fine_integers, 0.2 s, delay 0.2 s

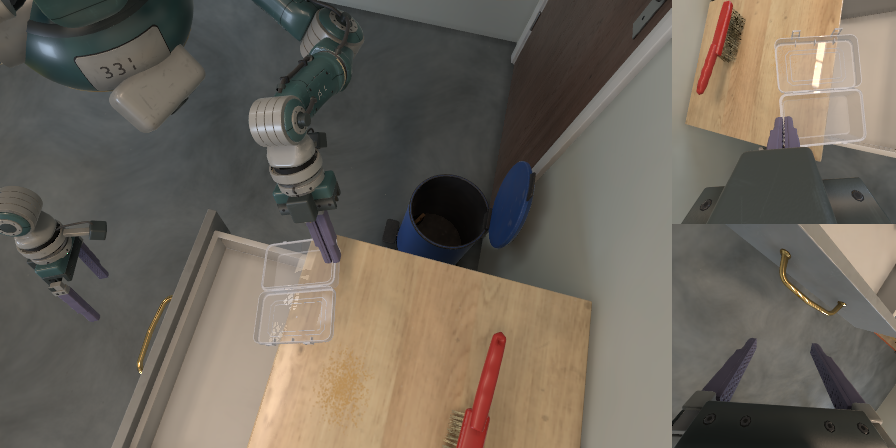R 318 -254 823, 34 -6 -94, 88 -32 34, 80. L 504 133 977, 56 0 -83, -48 -82 -32, 1. Camera 683 42 1643, -31 17 -94, 49 87 0
31807,-25361,82266,23440,16541,3543,8000,50441,13329,97695,-27131,8634,-8322,120

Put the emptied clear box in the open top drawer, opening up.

31811,-25359,82274,23444,16543,3547,8000,47050,6593,95552,-29423,11177,-6687,3
